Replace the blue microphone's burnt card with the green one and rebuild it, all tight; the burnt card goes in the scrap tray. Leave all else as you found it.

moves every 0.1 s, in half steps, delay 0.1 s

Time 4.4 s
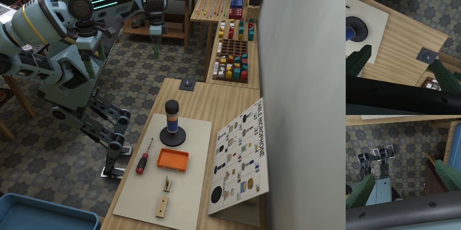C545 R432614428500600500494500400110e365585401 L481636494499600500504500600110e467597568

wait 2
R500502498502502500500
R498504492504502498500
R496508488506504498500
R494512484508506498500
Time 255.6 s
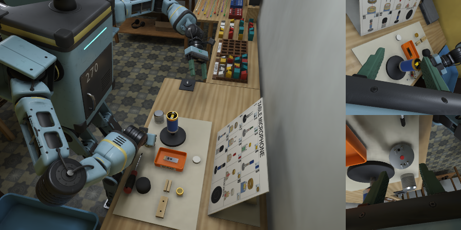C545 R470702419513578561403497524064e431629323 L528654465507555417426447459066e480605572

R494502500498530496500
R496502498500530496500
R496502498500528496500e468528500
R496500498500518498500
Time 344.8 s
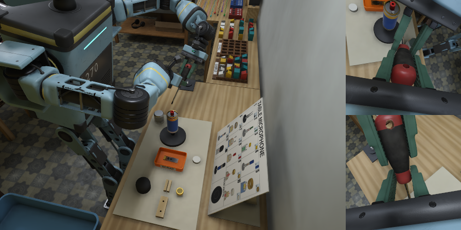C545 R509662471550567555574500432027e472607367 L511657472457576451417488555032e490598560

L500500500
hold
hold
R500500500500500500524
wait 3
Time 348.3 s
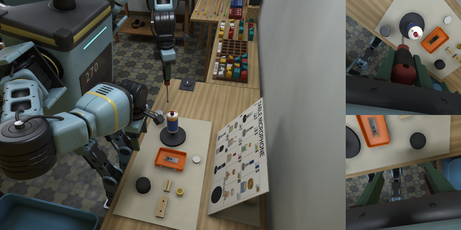C545 R470660382500600500478500402075e431586318 L493636442499600500544501410031e480541507

L490504478500416498500e498500482
L492502486500442500500e504506490
L496500494500474500500
hold
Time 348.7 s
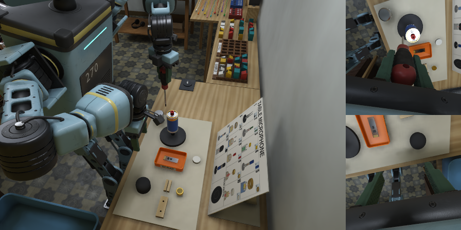C545 R470660382500600500478500402075e431587318 L491637439500600501578500437031e479541503

L500500500
hold
hold
L516500498498488502500
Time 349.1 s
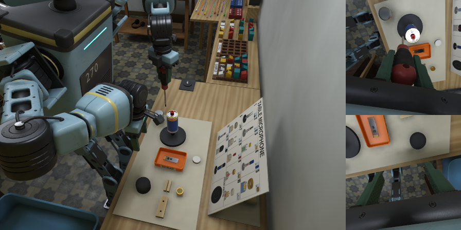C545 R470660382500600500478500402075e431587318 L491637439500600501578500438031e479541503

L532500496498476502500
L538506496500470500500
L534514496500470500500
L520522496500472500500
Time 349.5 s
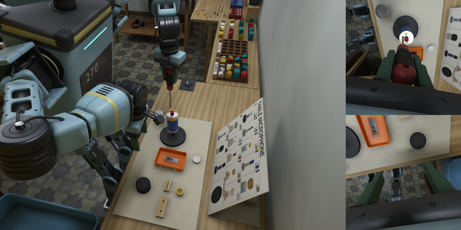C545 R470660382500600500478500402075e431587318 L498638438500600500588500453031e480542502

L506526498500476500500
L500516500500486500500
hold
L500500500
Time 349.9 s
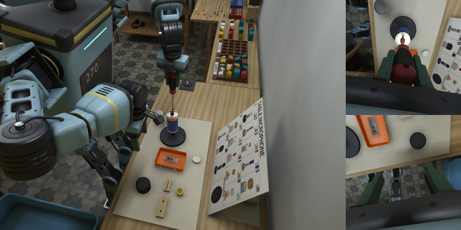C545 R470660382500600500478500402075e431587318 L500642438499600500594500466031e481544499

hold
hold
L500504500
L500508500
L500510498
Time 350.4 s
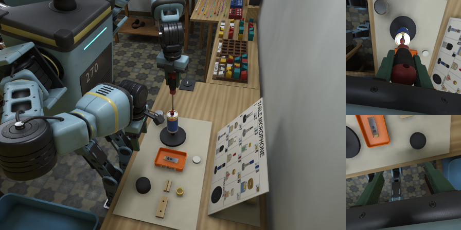C545 R470660382500600500478500402075e431587318 L500643438500600500594500466031e481544499

L500510498
hold
L500510500498500500500
hold
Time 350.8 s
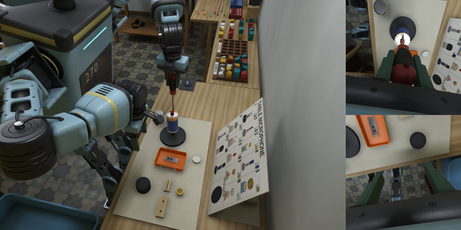C545 R470660382500600500478500402075e431587318 L500643438500600500594500466031e481544498

hold
L500502498
L500494498
L500490500
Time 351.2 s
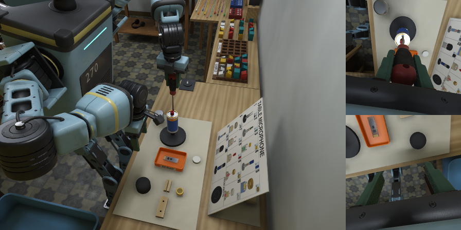C545 R470660382500600500478500402075e431587318 L500643438500600500594500466032e481544498

hold
hold
hold
L500504498
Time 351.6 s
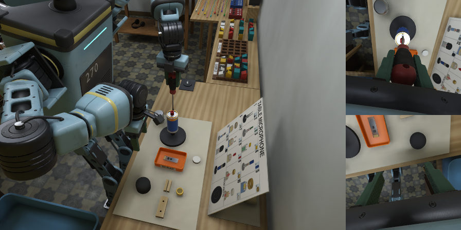C545 R470660382500600500478500402075e431587318 L500642438500600500594500466031e481543499

L500510498
L500512500
L500510498500500500500
L498508498
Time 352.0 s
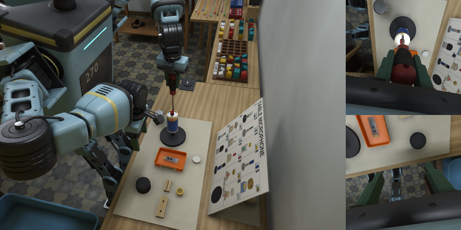C545 R470660382500600500478500402075e431587318 L500643438500600500594500466031e481544498

hold
L500510500
hold
L500508500498508500500
L502508500498546500500
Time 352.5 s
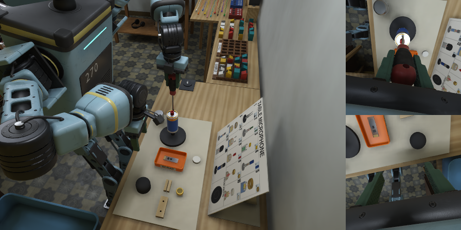C545 R470660382500600500478500402075e431587318 L500643438500600501594500466031e481544498

L504508500498588500500
L504508498500606500500
L504508498500610500500
L504506498498610500500
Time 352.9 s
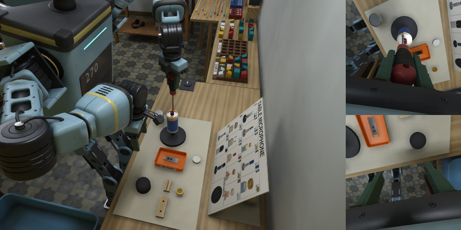C545 R470660382500600500478500402075e431587318 L500644437500600501563501422031e486549502

L504506500498610498500
L504506498498610498500
L504506498498610498500
L504506498498612498500e518530512
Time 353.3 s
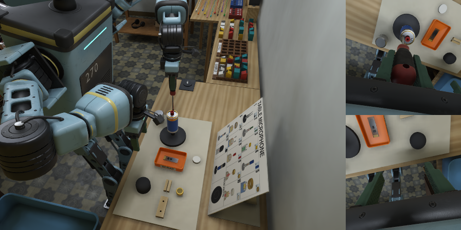C545 R470660382500600500478500402075e431587318 L499644437499600501474500403031e493558507

L504506498498612498500
L504506498498610496500
L502506500498610496500
L502506500498610496500
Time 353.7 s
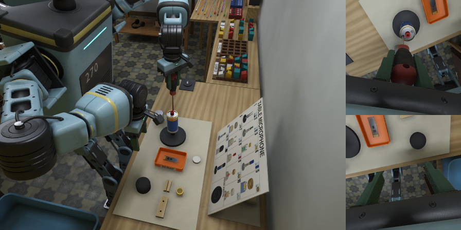C545 R470660382500600500478500402075e431587318 L499644437499600501416500445032e496563509

L504506500498610498500e510522508
L504504500500610498500
L504504500498610496500
L504504502498612496500
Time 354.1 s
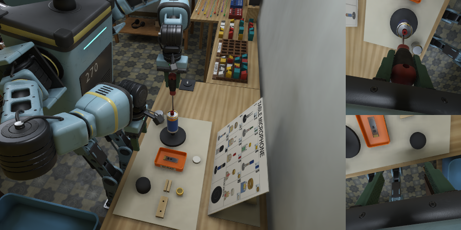C545 R470660382500600500478500402075e431587318 L499644437499600501403498525031e498568511

L504504502498612496500
L504504502498610496500e506518506
L506504502498610496500
L506504502498610496500
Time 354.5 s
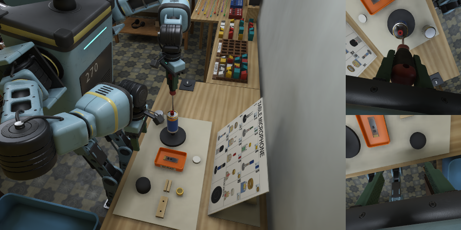C545 R470660382500600500478500402075e431587318 L498644437499600501454499589031e500573513

L506504502498610496500e504516506
L506496500500612496500
L506490500500596496500
L504490500498518496500
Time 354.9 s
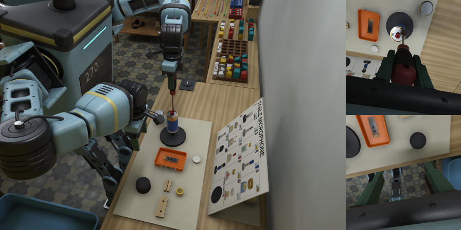C545 R470659382500600500478500402075e431586318 L498644438498600501535500594032e501577514

L500496500498436498500
L500498498500398500500e494478494
L500500498500392502500
L498500496498390502500e494478494
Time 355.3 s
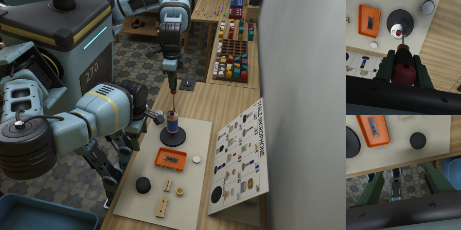C545 R470660382500600500478500402075e431587318 L499642437500600500499500600031e500574514

L500500498498390500500
L500500498498392500500
L500498498498392502500e490476494
L502500498498390502500
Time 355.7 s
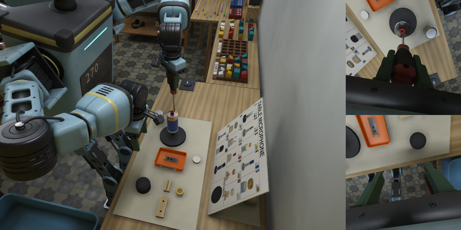C545 R470660382500600500478500402075e431587318 L499643437500600500425500567031e499569512

L502500498500390500500
L500502500500392502500e490478490
L502500500498392500500
L502498500500390500500e486472488
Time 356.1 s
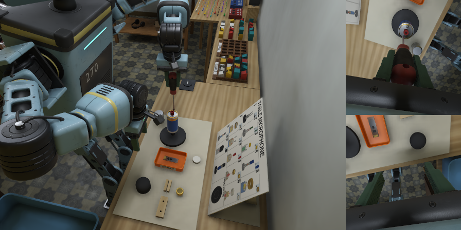C545 R470660382500600500478500402075e431586318 L499643437500600500401500489031e496564511

L502500500500390502500
L502500500498392500500e484470490
L502500502500392500500
L500498502500390502500
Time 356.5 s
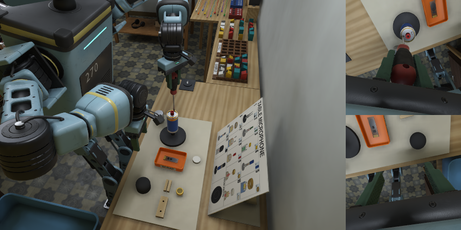C545 R470660382500600500478500402075e431587318 L500643437500600500433500426031e494560509

L500498502500390500500e476464484
L500500502500392500500
L498500502500392500500
L498502502500390502500
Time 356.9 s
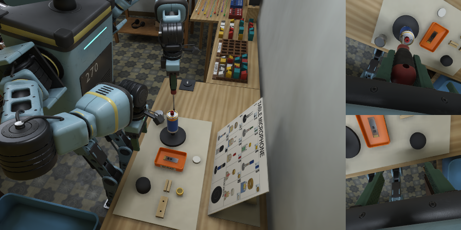C545 R470660382500600500478500402075e431587318 L500642437500600500520500402031e488551504

L498502502500390500500
L498508502500392500500e470468470
L496512502500400500500e470472468
Re500496502 L500510500500438500500e480484478
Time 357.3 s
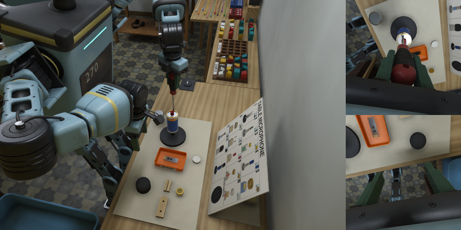C545 R470659382500600500478500402075e431586318 L500643438500600500586500449031e482544499

L502510500500478500500
hold
hold
L500508500500548498500
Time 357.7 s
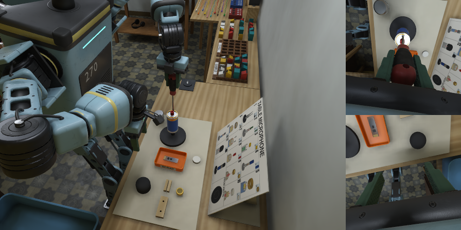C545 R470660382500600500478500402075e431586318 L500644438500600500594500466031e481544498

L502506500500594498500
L504506500500610500500
L506506500500612500500
L504506498500612498500
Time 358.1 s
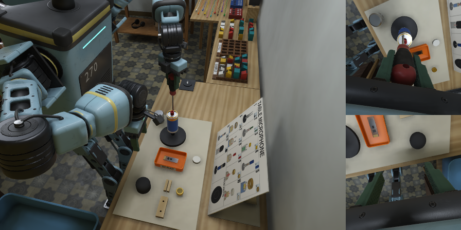C545 R470660382500600500478500402075e431586318 L500644437500600501554501416031e487550503

L504506498500612498500
L504506498498612498500
L504506498498612498500
L504504498498612498500
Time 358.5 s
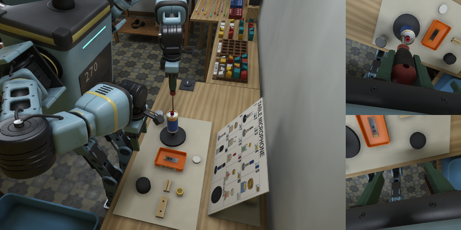C545 R470660382500600500478500402075e431586318 L499644437499600501485501401031e491556506

L504504498498612498500
L502504498498612498500e516526512
L502504500498612496500
L502504500498612496500
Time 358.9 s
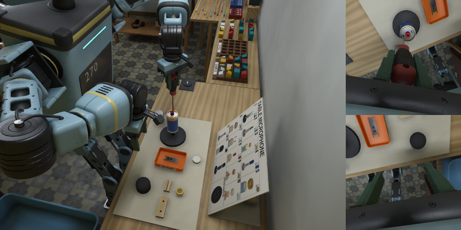C545 R470660382500600500478500402075e431586318 L499644437499600501417499445031e495562509

L502504500498612496500
L504504500500612498500e510524508
L504504500500612498500
L504504502498612496500
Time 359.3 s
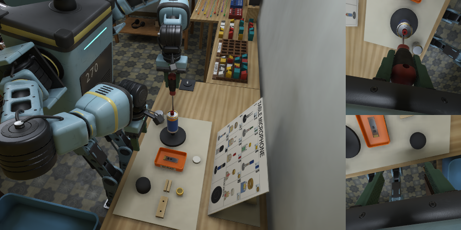C545 R470660382500600500478500402075e431586318 L498644437499600501403499525031e498568511

L504504502498612496500e508522512
L504504502498612496500
L506504502500612496500
L506504502500612496500e506518508
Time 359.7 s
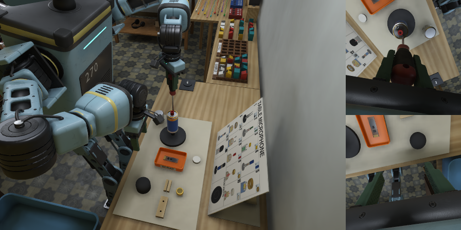C545 R470660382500600500478500402075e431586318 L498644437499600501463499593031e500574513

L506502502500612498500
L506496502500612496500
L506488502498598496500
L506488500498520496500e498494504
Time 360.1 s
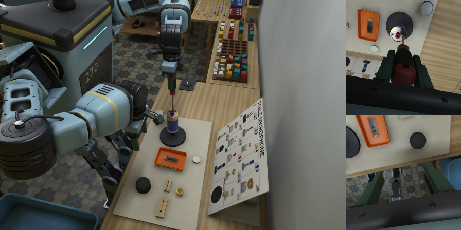C545 R470660382500600500478500402075e431586318 L498644438499600501535500594031e501577514

L500496500500436498500e496484498
L498500498500398500500
L498500498498392502500e494480496
L500498496498390502500
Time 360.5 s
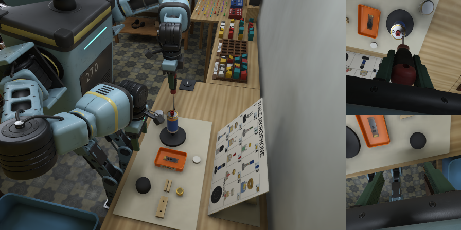C545 R470660382500600500478500402075e431586318 L499643438501600501510499600031e501575514

L502500498498390502500
L502500498498390500500e492478494
L502500498500392500500
L500500498500392502500e490474492
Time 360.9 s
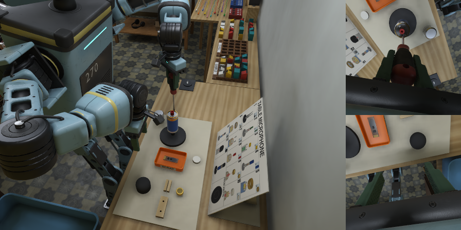C545 R470660382500600500478500402075e431586318 L499643437500600500432500574031e499571513

L500500498498390502500
L502498500498390500500
L502498500500392500500e486472490
L500500500500392500500
